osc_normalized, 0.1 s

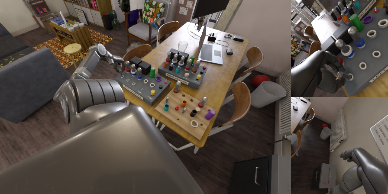R 553 -228 1336, 0 0 -100, 100 0 0, 96, tips 15 -12 123, 21 106 124, 4 106 125, -13 107 122, -28 104 102. L 220 710 874, 0 0 -100, -99 -17 0, 12, tips 14 -33 123, 24 -60 125, 7 -60 125, -10 -43 56, -22 -42 51. Base. Head 58 54. Camera 30 63 1452, 31 49 -81, 85 -53 0

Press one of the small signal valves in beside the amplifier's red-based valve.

[0.000, 0.000, 0.000, 0.000, 0.000, 0.000, -1.00, 0.000, 0.000, 0.000, 0.000, 0.000, 0.000, 0.000, 0.000, 0.000, 0.000, 0.000, 0.000, 0.000, 0.000, 0.000, 0.000, 0.000, 0.000, 0.000, 0.000, 0.000, 1.00, 0.000, 0.000, 0.000, 0.000, 0.000, 0.000, 0.000, 0.000, 0.000, 0.000, 0.000, 0.000, 0.000, 0.000, 0.000, 0.000, 0.000, 0.000, 0.000, 0.000]
